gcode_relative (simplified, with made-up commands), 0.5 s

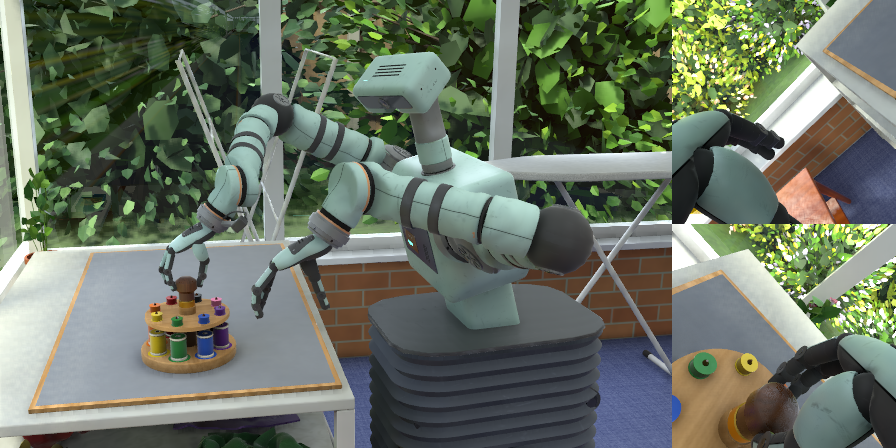R 590 35 151, 0 0 -100, 100 -6 0, 33, tips 10 18 104, 22 63 105, 5 63 105. L 453 360 212, 0 0 -100, -100 0 0, 81, tips 13 10 103, 18 -89 104, 3 -90 105. Base. Camera 651 1472 634, -22 -94 -25, -97 23 0

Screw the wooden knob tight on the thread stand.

T1 G91 G1 X-0.4 Y-1.1 Z12.9 A0.0 B0.0 C0.0 S47.8
T1 M100 (thumb) -0.9 -13.3 0.6
T1 M100 (index) -0.4 10.8 0.6
T1 M100 (middle) 0.1 10.2 0.7
